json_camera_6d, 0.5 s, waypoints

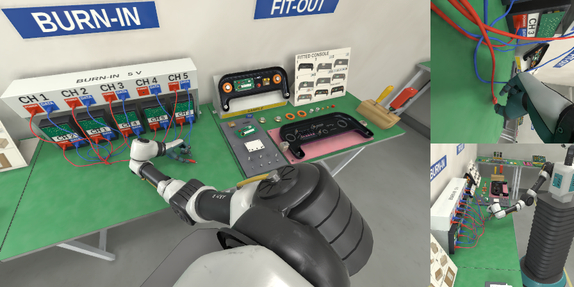R -127 67 804, 68 61 41, 27 -73 63, 11, tips 15 29 124, 16 66 126, 6 44 74, -10 40 66, -21 39 60. Base. Head -49 49. Camera 688, 2 -65 -76
{"arm": {"position": [-0.127, 0.067, 0.804], "rotation": [-0.681, 0.317, 0.660, 0.269, -0.730, 0.628], "gripper": 0.011, "thumb": [0.015, 0.029, 0.124], "index": [0.016, 0.066, 0.126], "middle": [0.006, 0.044, 0.074], "ring": [-0.010, 0.040, 0.066], "little": [-0.021, 0.039, 0.060]}, "base": [0.000, 0.000, 0.000], "head": [-0.851, 0.848]}

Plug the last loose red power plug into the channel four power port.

{"arm": {"position": [-0.116, 0.080, 0.815], "rotation": [-0.683, 0.328, 0.653, 0.250, -0.735, 0.630], "gripper": 0.000, "thumb": [0.015, 0.036, 0.124], "index": [0.017, 0.055, 0.125], "middle": [0.006, 0.044, 0.074], "ring": [-0.010, 0.040, 0.066], "little": [-0.021, 0.039, 0.060]}, "base": [0.000, 0.000, 0.000], "head": [-0.851, 0.849]}
